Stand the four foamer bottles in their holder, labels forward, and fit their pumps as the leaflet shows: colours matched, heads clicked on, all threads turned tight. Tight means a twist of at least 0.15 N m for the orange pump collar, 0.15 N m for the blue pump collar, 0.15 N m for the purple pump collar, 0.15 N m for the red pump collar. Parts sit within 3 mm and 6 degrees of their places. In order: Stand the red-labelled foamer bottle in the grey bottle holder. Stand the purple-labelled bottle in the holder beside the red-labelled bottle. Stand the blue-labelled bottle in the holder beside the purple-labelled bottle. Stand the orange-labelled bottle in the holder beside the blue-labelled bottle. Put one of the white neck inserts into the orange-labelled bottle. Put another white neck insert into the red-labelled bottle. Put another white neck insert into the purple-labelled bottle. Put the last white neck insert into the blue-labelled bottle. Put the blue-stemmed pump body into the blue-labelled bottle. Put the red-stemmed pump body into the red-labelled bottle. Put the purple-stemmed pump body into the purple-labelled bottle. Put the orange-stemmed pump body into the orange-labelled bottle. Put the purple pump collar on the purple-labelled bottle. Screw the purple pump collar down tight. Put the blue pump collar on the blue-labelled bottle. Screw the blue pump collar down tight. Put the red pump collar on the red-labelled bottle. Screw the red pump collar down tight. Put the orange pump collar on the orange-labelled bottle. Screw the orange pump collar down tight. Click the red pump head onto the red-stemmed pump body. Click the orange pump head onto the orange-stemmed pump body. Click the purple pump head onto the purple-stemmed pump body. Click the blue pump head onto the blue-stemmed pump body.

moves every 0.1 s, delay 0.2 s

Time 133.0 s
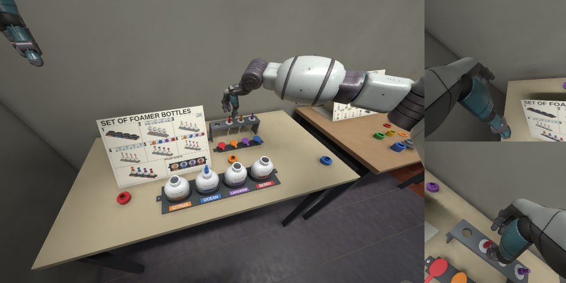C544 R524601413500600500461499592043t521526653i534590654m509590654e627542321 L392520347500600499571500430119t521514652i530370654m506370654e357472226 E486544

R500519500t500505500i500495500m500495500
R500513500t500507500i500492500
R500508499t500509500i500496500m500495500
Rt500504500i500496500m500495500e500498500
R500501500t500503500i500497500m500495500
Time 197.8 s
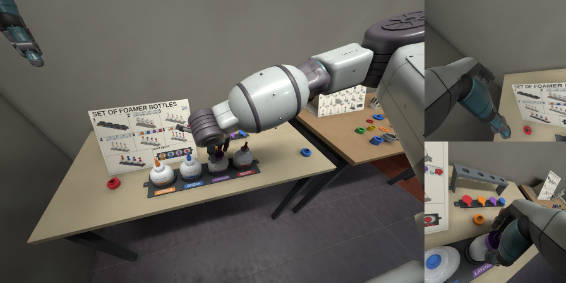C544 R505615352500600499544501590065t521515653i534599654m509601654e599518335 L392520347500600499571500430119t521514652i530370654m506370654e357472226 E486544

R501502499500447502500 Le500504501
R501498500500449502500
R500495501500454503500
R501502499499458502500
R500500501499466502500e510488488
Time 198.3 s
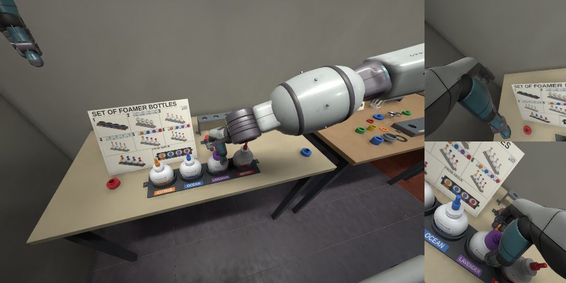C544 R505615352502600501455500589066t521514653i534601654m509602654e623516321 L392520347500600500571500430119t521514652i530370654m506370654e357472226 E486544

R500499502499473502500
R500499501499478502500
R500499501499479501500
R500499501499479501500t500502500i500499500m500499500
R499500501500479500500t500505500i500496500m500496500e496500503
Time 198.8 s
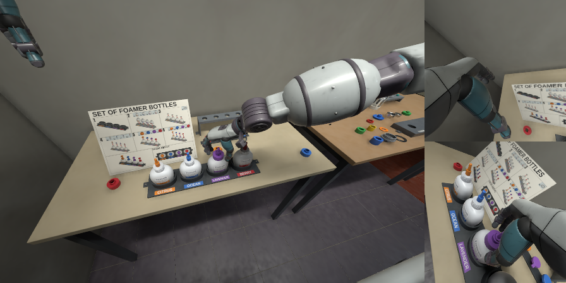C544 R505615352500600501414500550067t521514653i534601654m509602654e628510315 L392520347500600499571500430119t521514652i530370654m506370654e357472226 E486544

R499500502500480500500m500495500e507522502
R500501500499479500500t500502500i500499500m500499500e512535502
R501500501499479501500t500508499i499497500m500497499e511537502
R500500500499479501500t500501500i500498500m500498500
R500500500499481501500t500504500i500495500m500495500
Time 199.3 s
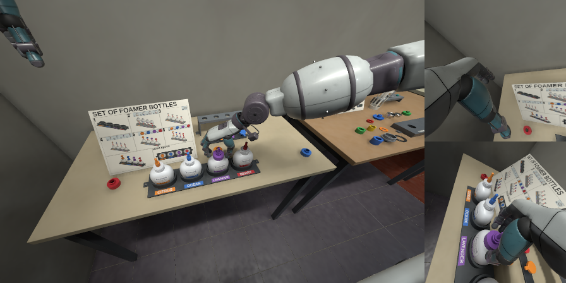C544 R505615352500600501401500516059t522519653i534597654m509598654e628513316 L392520347500600499571500430119t521514652i530370654m506370654e357472226 E486544

R499500499500484500500t500503500i500495500
R499500500500491500500i500495500m500496500
Rt500504500i500495500m500496500
Rt500503500i500496500m500496500
Rt500499500i500495500m501496500
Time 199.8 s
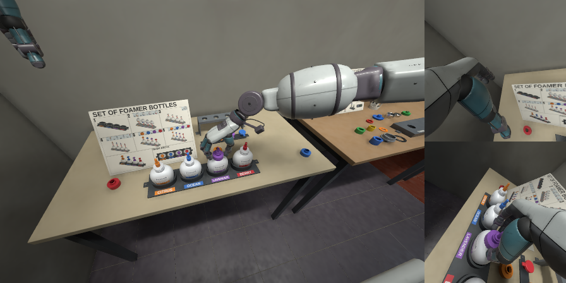C544 R505615352499600501401499487048t522524653i534591654m509593654e629524318 L392521347500600499571500430119t521514652i530370654m506370654e357472226 E486544

Ri500501500m501496500
Ri500501500m500496500
Rm500499500
Rt500509499i499495499m500498499
Rt501518497i499490498m500494498
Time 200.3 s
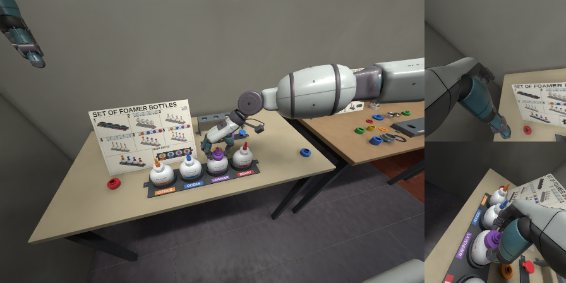C544 R505615352499600501401499487045t522523653i534589655m509587654e629524318 L392521347500600499571500430119t521514652i530370654m506370654e357472226 E486544

Rt502525495i499487498m499490497
Rt502522495i499488498
Rt502523495i499487498m499488497
hold
Rt502521495i499488497m500490496
Rt501516497i499492498m500493498
hold
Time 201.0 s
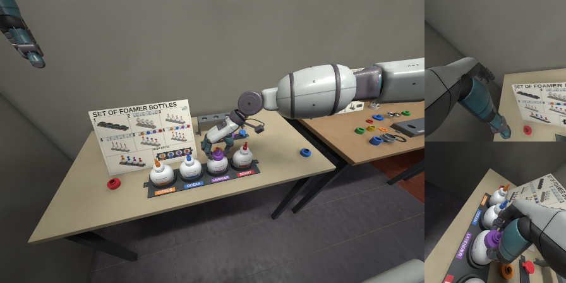C544 R505615352499600501401499487040t521527653i534586655m509586654e629524318 L392521347500600499571500430119t521514652i530370654m506370654e357472226 E486544

hold
R500501500500502500500
R500501500500506500500
R500502500500513499500t502517496i498491498m500492497e501487497 Le501500500
R500502501500521499500t502520496i498490498m500491497
R500503500500525500500t502522495i498488497m500490496
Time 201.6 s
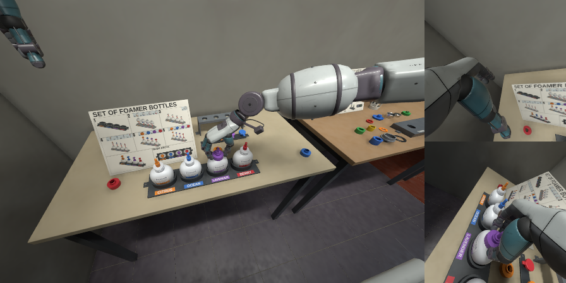C544 R505615352499600501400499493040t521526653i534587655m509587654e629524318 L392521347500600499571500430119t521514652i530370654m506370654e357472226 E486544

R501503500500526500500t502523495m499489497e500482495
R501503499500525500500e505496495
R500503499501524500500e508513496
R500503499501524500500e513528496
R500503500500528499500e510534499 Le500499499
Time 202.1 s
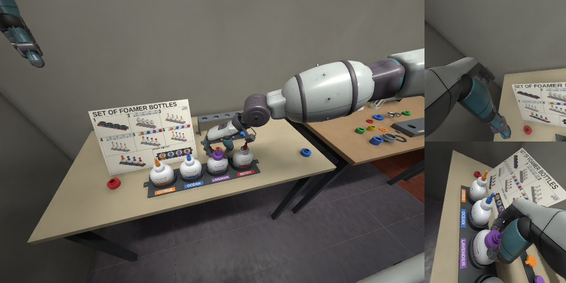C544 R505615352499600500406499534039t520526653i533586654m508586654e630515316 L392520347500600499571500430119t521514652i530370654m506370654e357471226 E486544

R500502501500533499500
R500502501501537500500
R500503501501541500500e486512514
R500503500501545499500
R500503500501548499500e461503530
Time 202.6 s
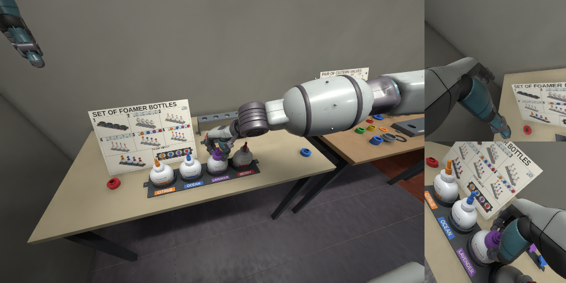C544 R505615352499600500437500578040t520526653i533586654m508586654e633528316 L392520347500600499571500430119t521514652i530370654m506370654e357471226 E486544

R499502500501549499500
R499502500500547499500
R499502500500545498500e448499530
R500502500500540498500t504524495e451493525
R500502500500536498500
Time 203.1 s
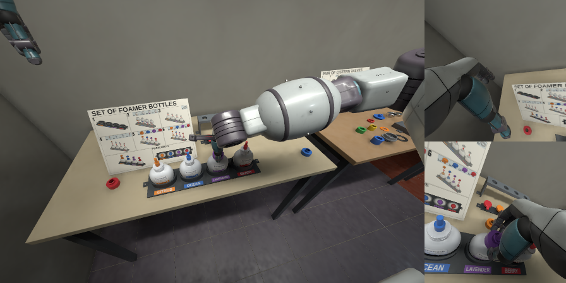C544 R505615352498600499514501599039t520526653i533586654m508586654e617530328 L392519347500600499571500430119t521514652i530370654m506370654e357471226 E486544

R500503499499533498500t508524495m500489496
R500502500499532498500e468508514
R500503500499531498500e467494512
R500502500500530498500t511523495e467482510
R500502500500524499500e472477506
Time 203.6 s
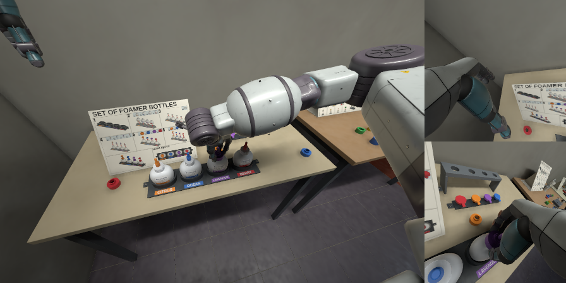C544 R505616352498600499567501574039t516527653i534585654m509587654e598532337 L392520347499600499571500430119t521514652i530370654m506370654e357471226 E486544

R501502499499517499500 Le499503501
R501502500499510499500t514524495m499487496e490495503
Le499505501
Re497499501
Le500495499
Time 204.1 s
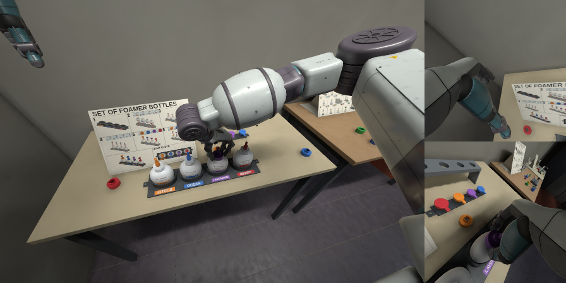C544 R505615352499600499586501552039t518526653i534585654m509587654e588524340 L392520347500600499571500430119t521514652i530370654m506370654e357471226 E486544

hold
Rt501524495m499491498
hold
hold
R501502499500503500500
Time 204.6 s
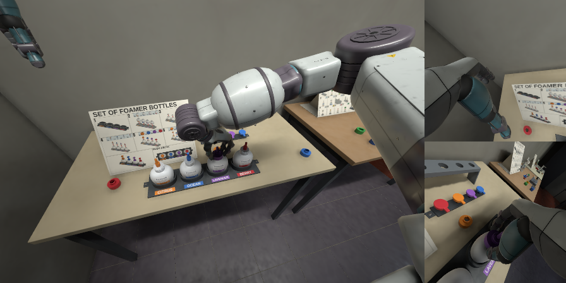C544 R505616352500600499586501551039t521526653i534586654m509586654e587524340 L392521347500600499571500430119t521514652i530370654m506370654e357472226 E486544

R500501499500505500500t505523495m500489497e495496501
R500501500500510500500e490488501
R500501500499514500500
R500501500499514500500e490493501
R500502499499511500500t510523495m499488495 Le500501500
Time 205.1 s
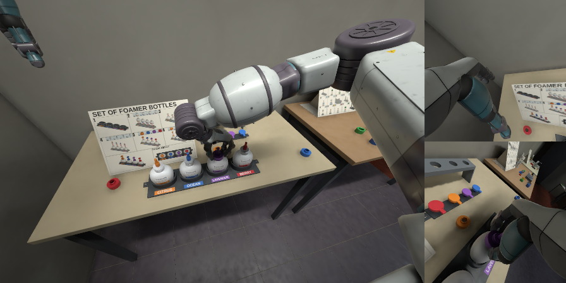C544 R505616352499600500590501543039t517527653i534585654m509587655e585522340 L392520347500600499571500430119t521514652i530370654m506370654e357472226 E486544

R500501499500507500500e493494501
Rt514523495m499486495
Rt509523495m499488497
hold
hold
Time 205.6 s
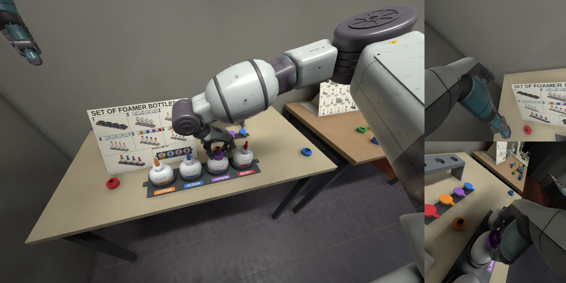C544 R505615351499600499595501532039t514527652i534584654m509588654e582518340 L392519347500600499571500430119t521514652i530370654m506370654e357471226 E486544

Rt510520497i498492499m500489497
Rt510516498i498494499m500491498
Rt510513498i499495499m500493498
R501501500500499500500t510510499i499496499
R500501500500493500500t509509499i499497499m499494498
R500501500499487500500t509508500
R500501500499485500500t507507500i498497500m499495499
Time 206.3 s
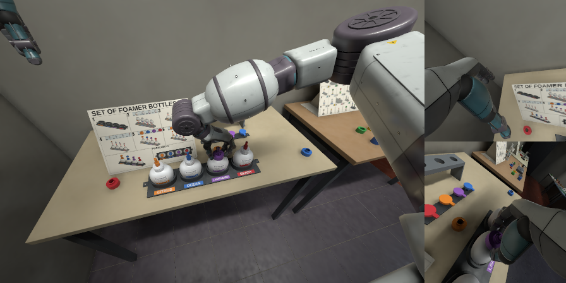C544 R505615351500600500594500533040t514526652i535585654m510588654e582518340 L392519347500600499571500430119t521514652i530370654m506370654e357471226 E486544

R500501500500487501500m500496499
R500501500500492501500t502507499m500497499
Rt500506499
R500501500500499500500t499506499i500496499
Rm500498500
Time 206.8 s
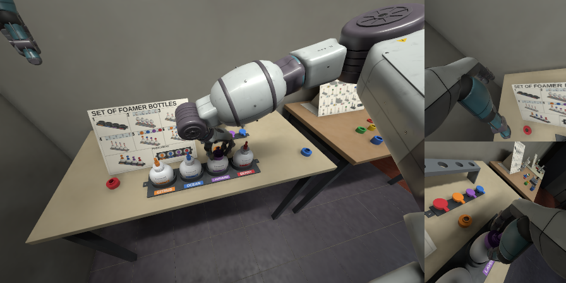C544 R505615351499600499586501552041t520526653i534587655m509587654e585517339 L392519347500600499571500430119t521514652i530370654m506370654e357471226 E486544

hold
Rt499505499i499497499
R500500501t500502500i500499500m500499500
Rt501500500i500500501m500500499
Rt500499500i500501500
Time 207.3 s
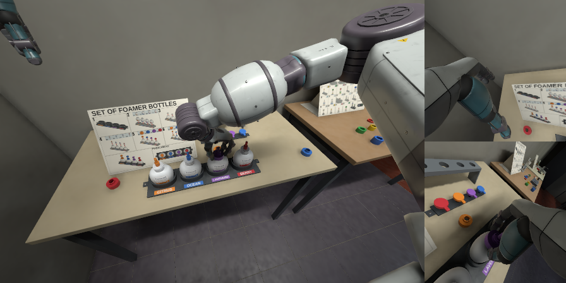C544 R505615351499600499585501552041t519525653i534586654m509587654e586517339 L392519347500600499571500430119t521514652i530370654m506370654e357471226 E486544

Rt500499500m500501500
R499499500t500499500i500501499m500502500
Ri500501500m500501500
R500496500t500496500i500504500m500504500
R500491500t501494500i500509500m500508500
R500482500t502491500i500512500m500511500e502486496
R500473500t502492500i500510500m500510500
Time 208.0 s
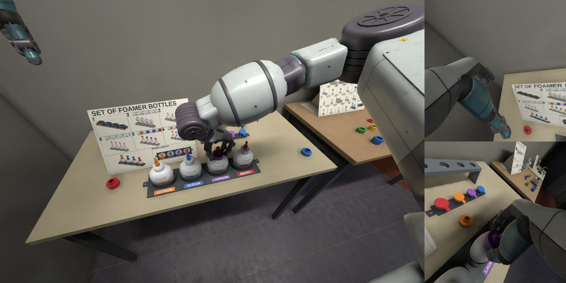C544 R505615351499600499585501553046t519523653i534589654m509590654e586517339 L392519347500600499571500430119t521514652i530370654m506370654e357471226 E486544

R505466501500499500500t501496500
R511461503500497500500
R523467505500494500500e531482484
R534474507500491500500e543486479
R544484510500489500500e554493474
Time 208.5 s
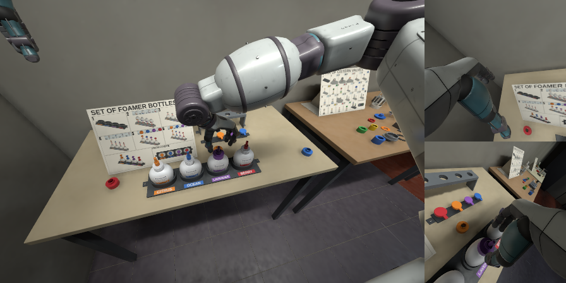C544 R507600351499600499584501554068t521514653i534602654m509602654e591508335 L392518346500600499571500430119t521514652i530370654m506370654e357471225 E486544

R551492511499487500500e562504469
R554496512500486500500e565509464
R555499511500485500500e567514459
R555500511501485500500e564519455
R556500511501485500500e562523450
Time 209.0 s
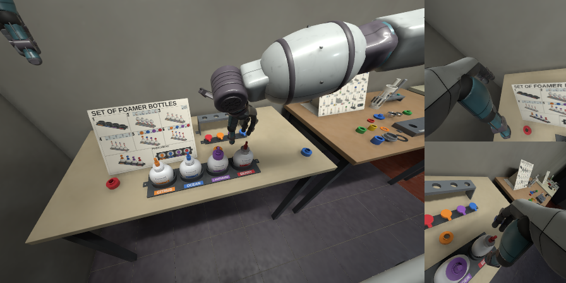C544 R529593356499600499571501570068t521514653i534602654m509602654e618507321 L392519347500600499571500430119t521514652i530370654m506370654e357471226 E486544

R555501512501486500500e560530447
R555501512500486500500e556541445
R555506512500486500500e549543444
R554510512501486500500e544540442
R552516511501486500500e536538445
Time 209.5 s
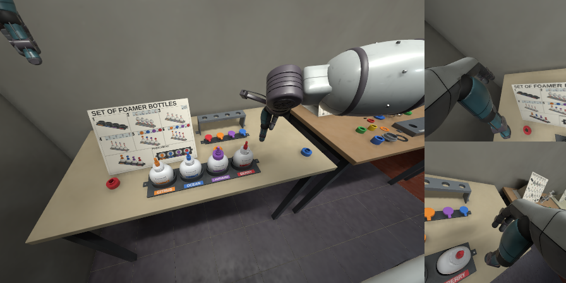C544 R557593362500600499551501586068t521514653i534602654m509602654e649520297 L392519347500600499571500430119t521514652i530370654m506370654e357471226 E486544

R551520510501487500500
R550523511501487501500
R549525511500487501500
R550526511500487501500
R550526511501487501500
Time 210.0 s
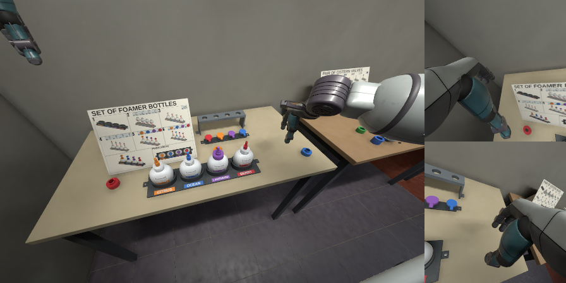C544 R583600368500600500528500596068t521514653i534602654m509602654e666538269 L392519347500600499571500430119t521514652i530370654m506370654e357471226 E486544

R550526511501487501500
R549526511501487500500e506512472
R548526511501488500500e504511478
R545527511501489501500e503509483
R537527509500490501500
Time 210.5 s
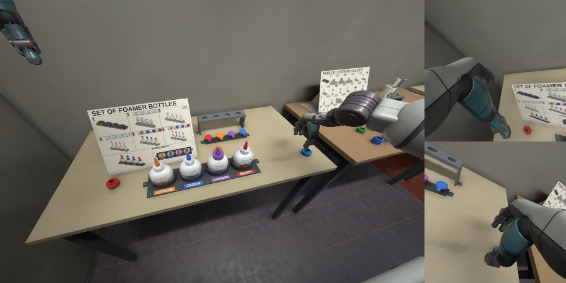C544 R609613373500600500505500600068t521514653i534602654m509602654e671547251 L392519347500600499571500430119t521514652i530370654m506370654e357471226 E486544

R528527506500493500500
R516521504501496500500
R507515502501498500500
R502509501
R500504500500500500500
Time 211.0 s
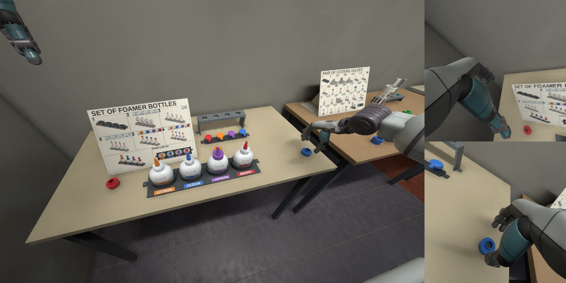C544 R625626377500600501490499599068t521514653i534602654m509602654e672548247 L392519347500600499571500430119t521514652i530370654m506370654e357471226 E486544

hold
hold
hold
R500503500t501504500i499497500m500498500
R500507500t501505500i499495500m500495500
R500514500t500502500i499500500m500500501
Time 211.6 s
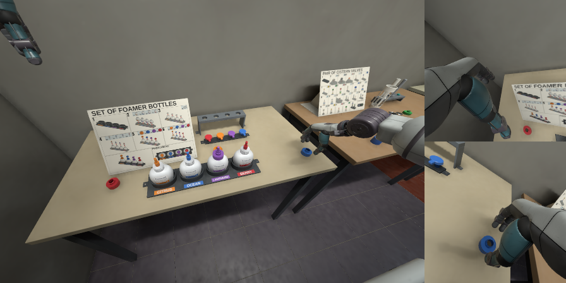C544 R626629377500600501489499599068t521514653i534602654m509602654e672548248 L392519347500600499571500430119t521514652i530370654m506370654e357471226 E486544

R500519501t500505500i500498500m500499500
R500519501t500501500m500499500
R500516500t500502500
R500512499t500507500i500495500m500495500
R500507500t500502500i500497500m500498500
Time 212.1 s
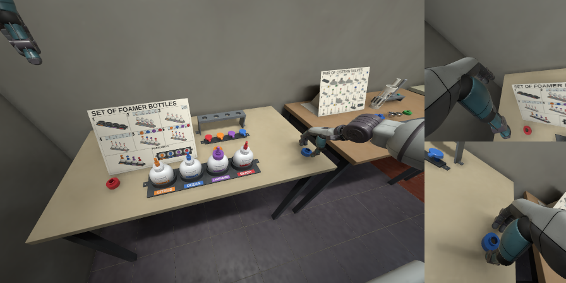C544 R626635378500600501489499599059t521519653i533598654m509600654e671547250 L392519347500600499571500430119t521514652i530370654m506370654e357471226 E486544

R500502500t500504500i500495500m500495500
R500501500t500501500i500499500m500499500
Rt500507499i500497499m500497499
Rt500501500i500498500m500498500
Rt500503500i500496500m500496500
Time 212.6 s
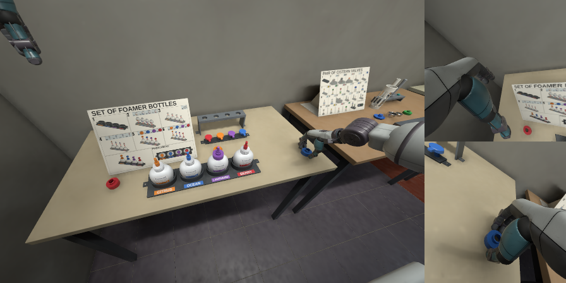C544 R626639378500600501489499599050t522523653i533593654m509594654e671547251 L392519347500600499571500430119t521514652i530370654m506370654e357471226 E486544

Rt500502501
Rt500503500i500496500m501496500
Rt500499500i500501500m501496500
Rt500502499i500499500m501500500
Rt501509498i500497499m500498499
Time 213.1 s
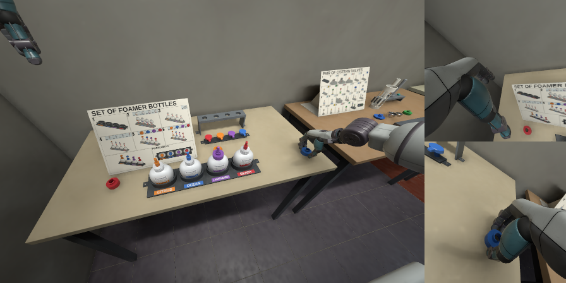C544 R626639378500600501489499599043t522527654i534590655m509590654e671547251 L392519347500600499571500430119t521514652i530370654m506370654e357471226 E486544

Rt501517497i499493499m499495498
Rt501519497i499492499m499492498
Rt501517497
Ri499491498
hold
hold
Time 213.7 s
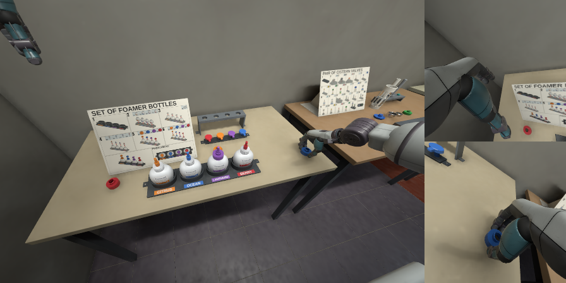C544 R626639378500600501489499599040t522529653i534590655m509590654e671547251 L392519347500600499571500430119t521514652i530370654m506370654e357471226 E486544

R500495500
R498489500
R492481498500497500500
R483476496500494500500
R472472494500490500500
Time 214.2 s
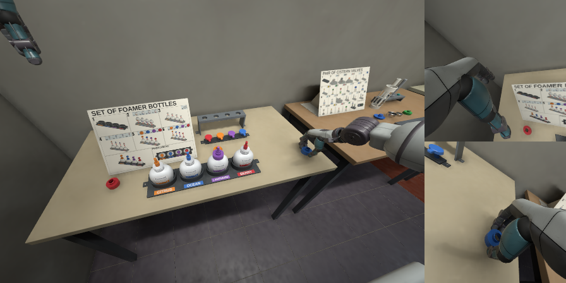C544 R626637378500600501490499599040t522529653i533590654m509590654e671547251 L392519347500600499571500430119t521514652i530370654m506370654e357471226 E486544

R461471492500487500500
R453471490499484500500
R449472489499483500500
R448474489499482500500
R448474488499482501500
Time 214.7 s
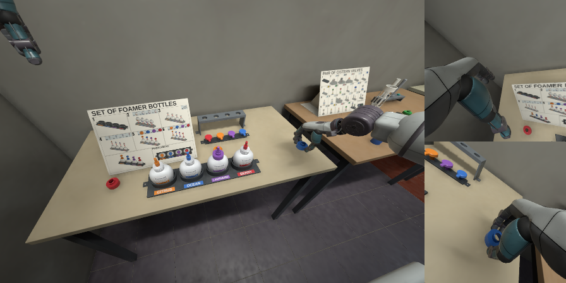C544 R611623374500600501472499596040t522529653i533590654m509590654e671546250 L392519347500600499571500430119t521514652i530370654m506370654e357471226 E486544

R448474488499482501500
R448474489500482501500
R448474489500482501500
R448474489499482501500
R448474489499482500500
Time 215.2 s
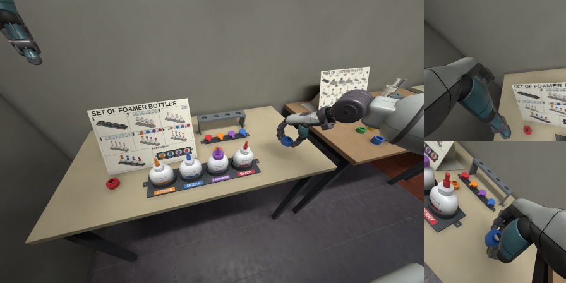C544 R585610368500600501444499583040t522529653i533590654m509590654e670543258 L392519347499600499571500430119t521514652i530370654m506370654e357471226 E486544

R447474489499482500500e489487532
R447475488499482501500e486483534 Le501498500
R447477489499482501500
R446483488499482501500
R444488488499481500500
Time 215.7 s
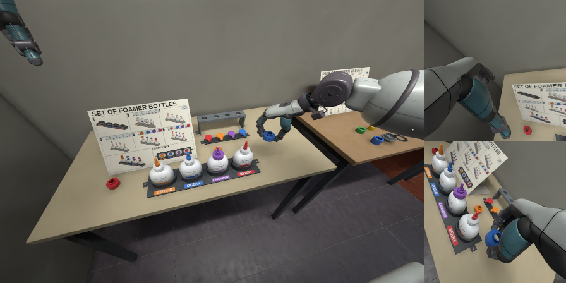C544 R558597363500600501421499561040t522529653i533590654m509590654e664538273 L392519347499600499571500430119t521514652i530370654m506370654e357471226 E486544

R443494488500481500500e473481542
R442498488500480501500e470483544
R443499487499480501500e468485543
R443500487499480501500e462487545
R442501487500480501500e460489544
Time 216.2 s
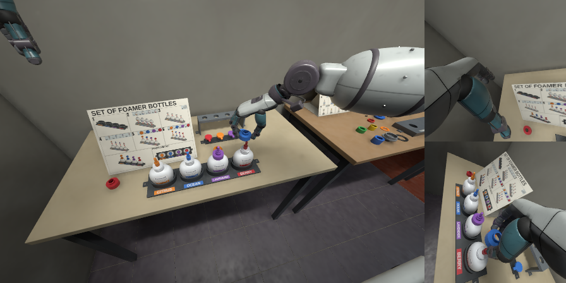C544 R530591356500600501405500531040t522529653i533590654m509590654e652528293 L392519347499600499571500430119t521514652i530370654m506370654e357471226 E486544

R442500488500481501500e456490543
R442501487499481501500e453493542
R443499487499481501500
R445500487500481501500
R449502488500482500500e452503533
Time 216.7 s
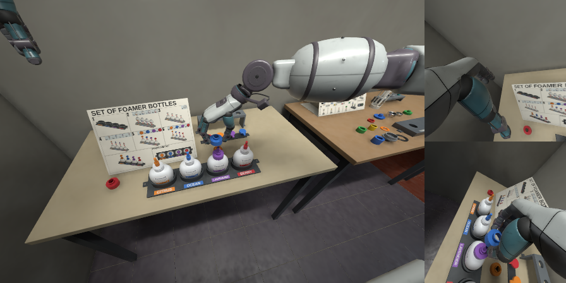C544 R500591350500600500400500497040t522529653i533590654m509590654e631522316 L392519347499600499571500430119t521514652i530370654m506370654e357471226 E486544

R458504491500486500500e458502526
R469506493500490501500e468504518
R484508496500494501500e485505509
R494507498
hold
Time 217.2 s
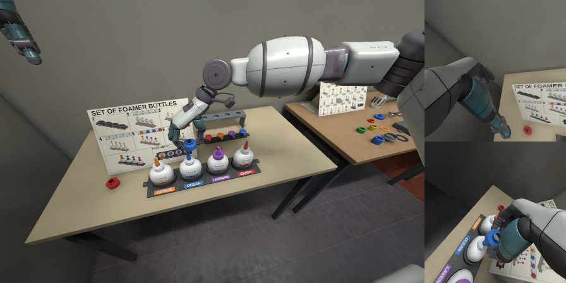C544 R477593345500600500405500470040t522529653i533590654m509590654e609523331 L392519347500600499571500430119t521514652i530370654m506370654e357471225 E486544

hold
hold
hold
R500504500
R500509500
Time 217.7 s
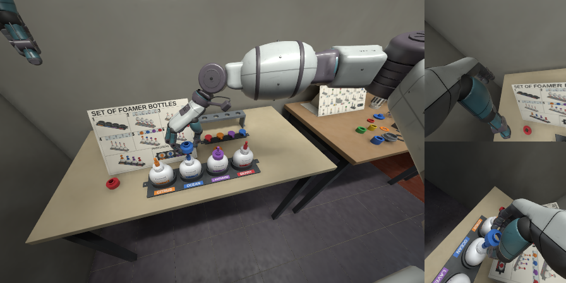C544 R475595344499600500405499468040t522529653i533590654m509590654e607525332 L392519347500600499571500430119t521514652i530370654m506370654e357471226 E486544

R500517500
R500523500501500499500e495507503
R500526500e495507503
R499524500e495508503
R500520500e497507502
